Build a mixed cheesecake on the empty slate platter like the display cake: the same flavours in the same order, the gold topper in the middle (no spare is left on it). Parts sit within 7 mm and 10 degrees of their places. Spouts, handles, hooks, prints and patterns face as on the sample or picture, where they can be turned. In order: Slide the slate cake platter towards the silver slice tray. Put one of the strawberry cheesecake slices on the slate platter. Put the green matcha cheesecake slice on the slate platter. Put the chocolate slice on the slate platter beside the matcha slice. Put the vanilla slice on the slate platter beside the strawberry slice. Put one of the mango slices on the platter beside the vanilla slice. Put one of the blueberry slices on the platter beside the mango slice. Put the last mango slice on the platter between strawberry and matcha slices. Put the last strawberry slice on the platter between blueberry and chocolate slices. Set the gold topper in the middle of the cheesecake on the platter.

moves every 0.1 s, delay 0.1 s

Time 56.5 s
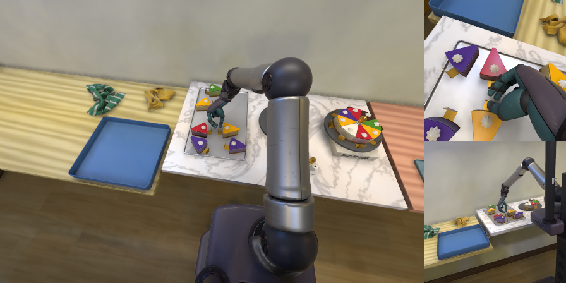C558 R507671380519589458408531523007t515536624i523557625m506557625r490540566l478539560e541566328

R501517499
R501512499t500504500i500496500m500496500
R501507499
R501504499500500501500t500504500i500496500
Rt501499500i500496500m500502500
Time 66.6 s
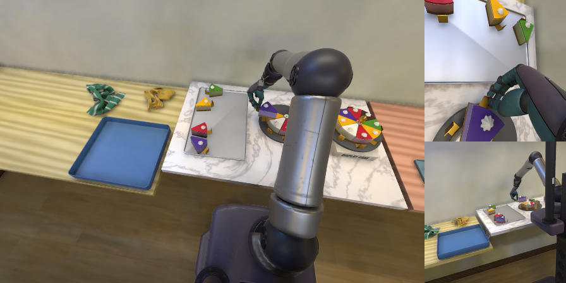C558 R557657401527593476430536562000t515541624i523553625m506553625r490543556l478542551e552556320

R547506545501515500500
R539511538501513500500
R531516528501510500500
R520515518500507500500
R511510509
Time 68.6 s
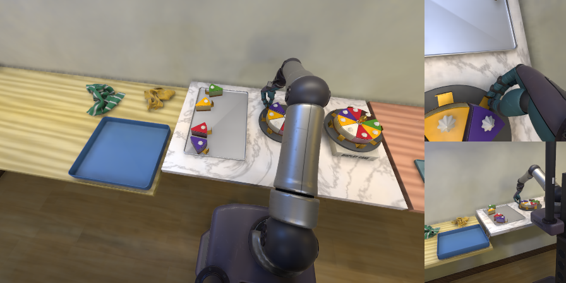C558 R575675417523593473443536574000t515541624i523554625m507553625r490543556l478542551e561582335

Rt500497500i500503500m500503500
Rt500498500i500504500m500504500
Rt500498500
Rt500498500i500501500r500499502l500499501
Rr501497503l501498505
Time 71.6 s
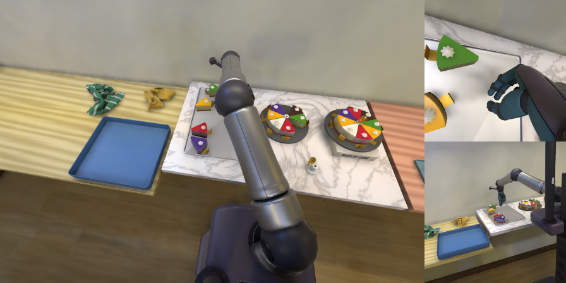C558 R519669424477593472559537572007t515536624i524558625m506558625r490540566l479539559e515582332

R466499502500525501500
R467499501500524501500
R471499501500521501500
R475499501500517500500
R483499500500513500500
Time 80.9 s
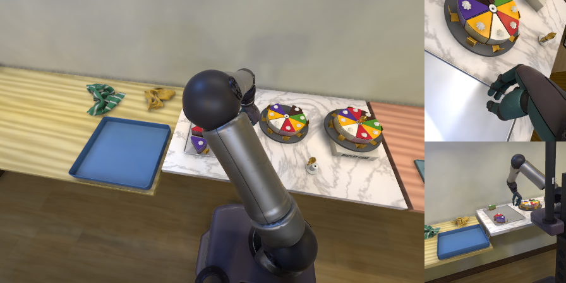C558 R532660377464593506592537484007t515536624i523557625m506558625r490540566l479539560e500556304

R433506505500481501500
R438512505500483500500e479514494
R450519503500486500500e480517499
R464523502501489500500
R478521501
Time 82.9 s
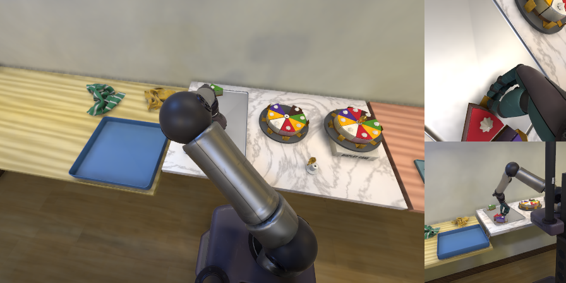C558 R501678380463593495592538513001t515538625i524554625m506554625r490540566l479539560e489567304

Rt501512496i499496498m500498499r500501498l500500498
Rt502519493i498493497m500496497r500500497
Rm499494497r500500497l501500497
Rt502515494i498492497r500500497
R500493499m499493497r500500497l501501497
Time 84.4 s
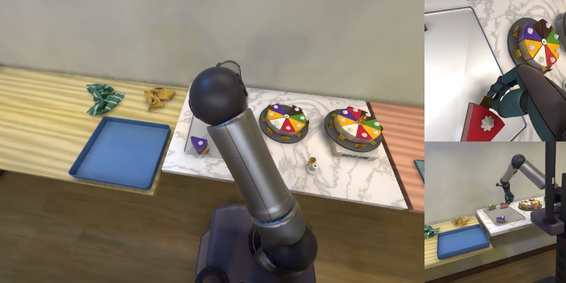C558 R523657390466593484584537539000t515541624i523554625m506553624r490542557l478541551e504556307

R564498529501476500500r499501499
R565499529501476500500
R565498529501476500500e546511527
R565498529501476500500
R564499528501476500500
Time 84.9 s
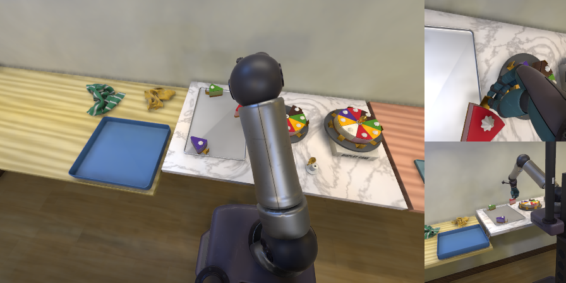C558 R549657402474593474567537565000t515541624i523554625m506553624r490543556l478542551e522557318

R564499528501476500500
R565499528501476500500
R565499529501476500500
R565500529500476500500
R562502527500477500500
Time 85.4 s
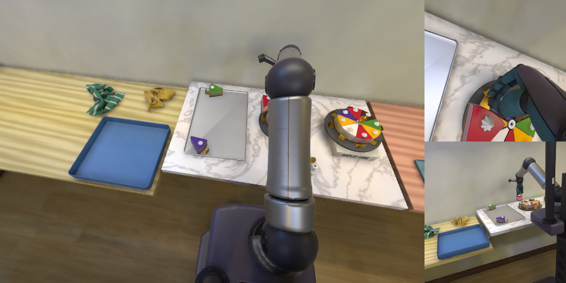C558 R574657414484593467541537583000t515541624i523554625m506553624r490543556l478542551e543565328

R558506525501478500500
R549511520501482501500
R537515515501486501500
R524515509501491500500
R513510504501495500500
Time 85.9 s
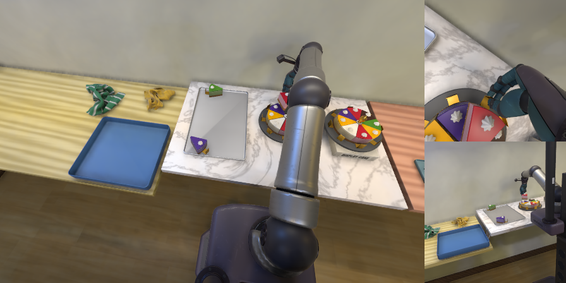C558 R595661423493593464518537591000t515541624i523554625m506553624r490543556l478542551e563584335

hold
hold
hold
hold
R499509499500498499500
R499518499500497499500t501515494
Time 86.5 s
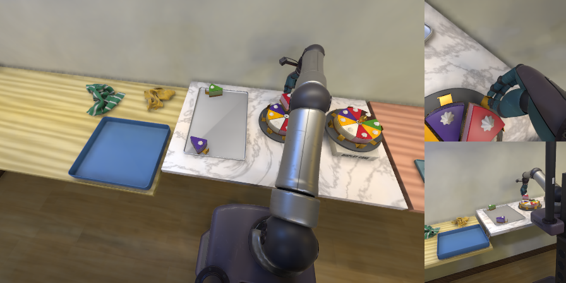C558 R597663424494593464515536592000t515541624i523554625m506553624r490543556l478542551e566588336

R499526498500497499500
R499528497500498499500
R499524495
R499519494
R499512494
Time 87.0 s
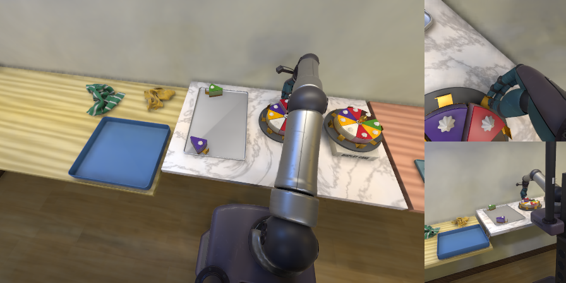C558 R597673424496593464513536592000t515541624i523554625m506553624r490543556l478542551e566591337

R499508494t501511496i499494498m500495498
Rt500504499i500498499m500498499
R500502497t500499500i500501500m500501500
Rt500497500i500503500m500503500
hold
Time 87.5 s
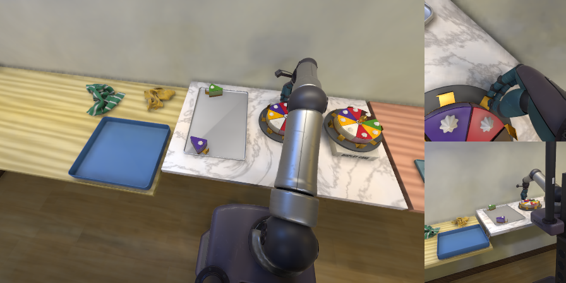C558 R597676422496593464513536592001t515539624i523555625m506554625r490543556l478542551e565591337

hold
Rt500499500r500499502l500499501
Rt500499500m500501500r500499504
Rt500499500l501498505
R500493498t500499500r500499506l501499504
R500483498
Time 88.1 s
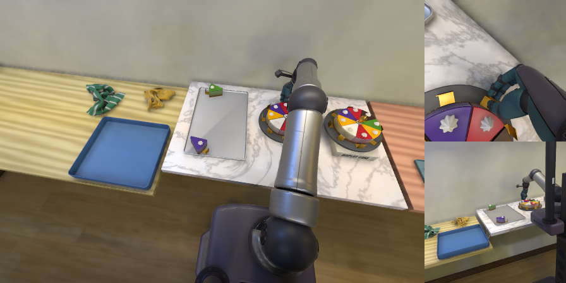C558 R597676422496593464513536592005t515537624i523557625m506557625r490542559l478540553e566591337

R501471491501500500500i501501500r500499505l500500502
R502462480503499500500r500500502
R504460465504499500500t501487500i500512500m501513501r500500502l500500502
R505464449506499500500t501484500i500514500m501515500e492429465
R506473438507499499500t500487500m500512500l501500502
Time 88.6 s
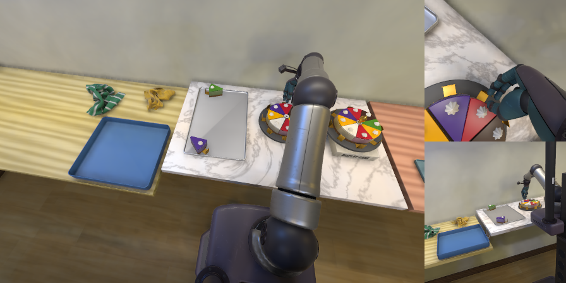C558 R597665418496594466512534593012t515534624i524561625m506560625r490540565l478540557e564578332

R507482431508498499500t500495500
R507490427508498499500
R507495426508498500500
R507498426507499500500
R507499426507499499500
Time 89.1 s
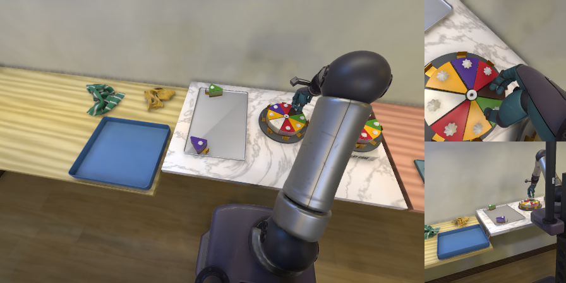C558 R601658392498597477510523597036t515522624i524572625m506572625r490540566l479539559e565552313

R507500426508498499500
R507499426508498499500
R507499426508498500500
R507499427508498500500
R507501429508498500500
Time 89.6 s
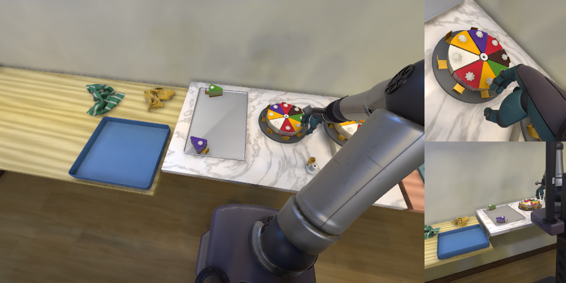C558 R604658364499599488508512599036t515522624i524572625m506572625r490540566l479539559e574540290

R507503433507499499500e520493438
R506505442506499499500
R505508453505499500500
R503508467504499500500
R502506480
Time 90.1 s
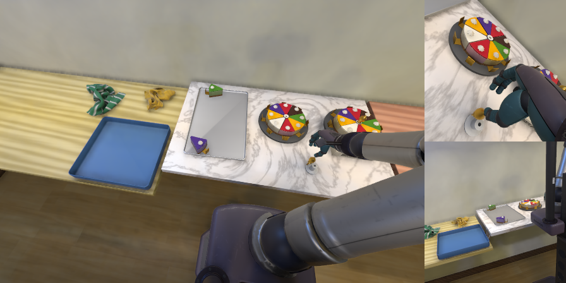C558 R606659339500600498507502600036t515522624i524572625m506572625r490540566l479539559e583537266

hold
hold
hold
hold
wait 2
R500507500
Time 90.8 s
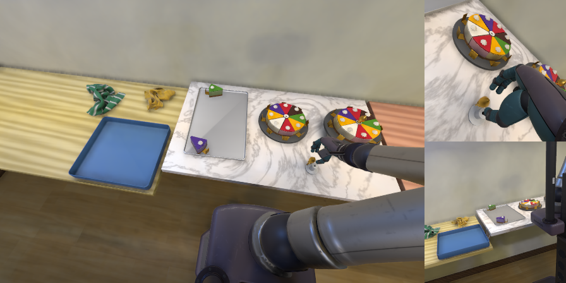C558 R607661335500600500506500600036t515522624i524572625m506572625r490540566l479539559e586538260

R500515501t500503500i500497500m500497500
R500520501t500505500i500498500m500498500
R500520500t500504500i500496500m500496500
R500516500t500504500i500495500m500496500
R500512499t500503500m500496500
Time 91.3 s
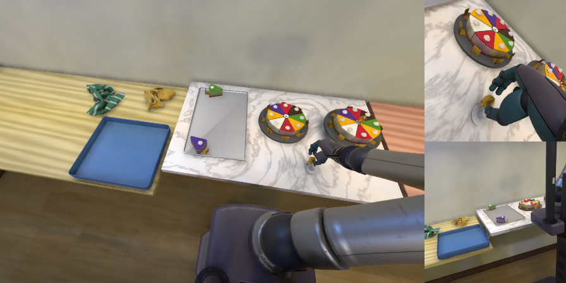C558 R607667335500600500506500600028t515526624i524568625m506569625r490540566l479539559e593543259

R499508500t500503500i500495500m500496500
R499505500t500503500i500495500m500496500
Rt500504500i500495500m500496500
Rt500499500i500497500m500496500
R500500499t500503499m500499499
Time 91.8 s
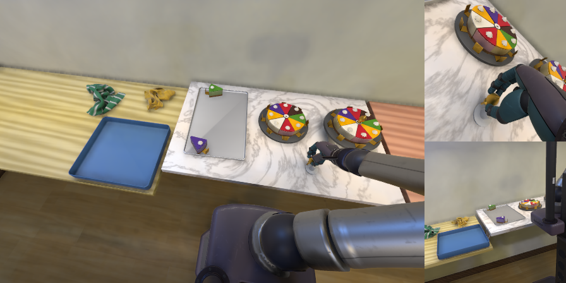C558 R607670335500600500506500600019t515529625i524562626m506563625r490540566l479539559e599547257

Rt501511497i499496498m500497498r500500498l500500498
Rt501518495i498494498m500495498r500500497
Ri498493498m500494498l501500497
Rt501516495i499491497m500492497r500500497
Rr500500497l501501498
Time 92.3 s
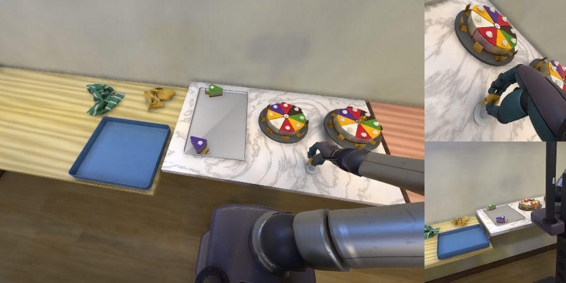C558 R607670335500600500506500600017t515531624i523562626m506563625r490540563l479540557e599547256

R498500500l500500498
Rr500500497l500500498
hold
Rr500501497l500501498
hold
hold
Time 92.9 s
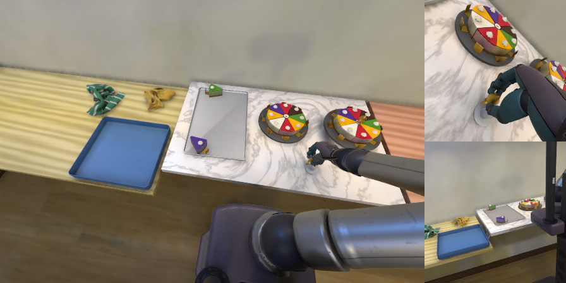C558 R607670335500600500506500600016t515531624i525561625m506563625r490541558l479541553e599547256

R500489499t502516495r500501498l500501498
R500477500499500499500
R498464506
R495456514r500502499
R492458530
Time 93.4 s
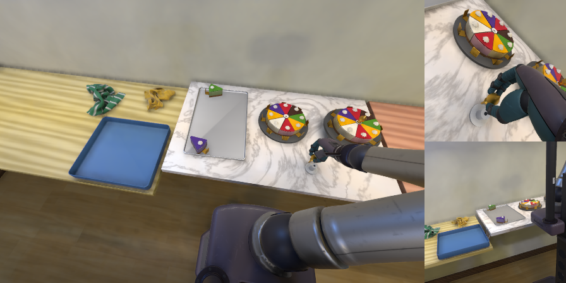C558 R607663336500600500506500600016t515531624i525561625m506563625r490542556l478542551e590541260

R488465545
R485476557
R484484564
R483491566
R483495567
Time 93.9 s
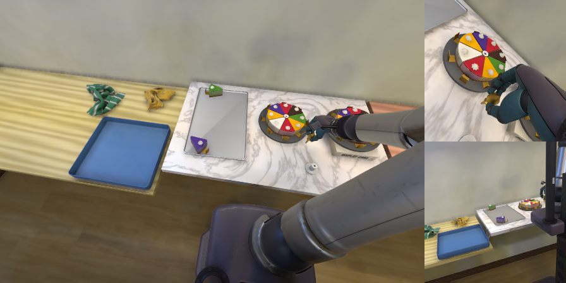C558 R602652356500600499506501600016t515531624i525561625m506563625r490543556l478542551e576535273

R482497568
R482499567
R483501563
R484503557
R487506547
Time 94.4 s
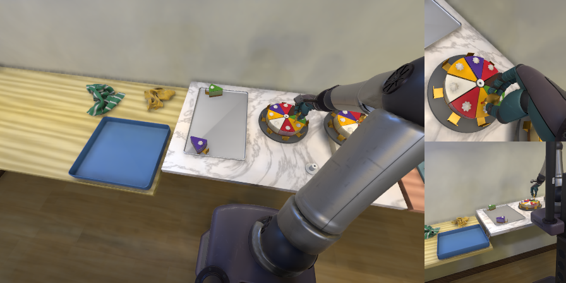C558 R595651382500600499506501600016t515531624i525561625m506563625r490543556l478542551e571540292

R490508536
R494507522
hold
hold
hold
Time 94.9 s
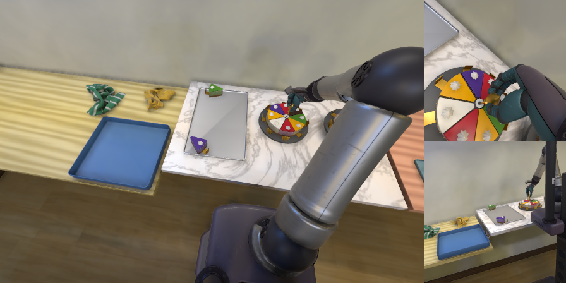C558 R592654394501600499506501600016t515531624i525561625m506563625r490543556l478542551e569545303

hold
R501503500501500501500
R501506500
R501509499
R500509499
R500511499501500500500
